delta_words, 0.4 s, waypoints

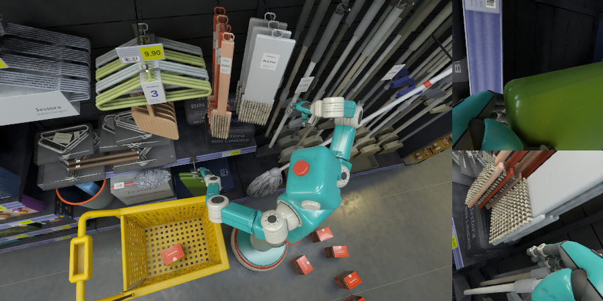R 305 718 490, 0 100 0, -62 0 79, 63, tips 10 -8 81, 14 69 82, 3 70 83, -8 70 80, -19 69 68. L -44 1182 422, -50 87 1, 0 1 -100, 33, tips 10 -9 82, 14 -52 83, 2 -53 83, -9 -53 80, -18 -56 72. Camera 1880, 6 90 44, 100 -7 0

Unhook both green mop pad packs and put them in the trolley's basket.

R right 0 L right 3 up 4 near 9 tipaway 2 ccw 4 close 15t501468488i500517496m500512497r501504499l500500500
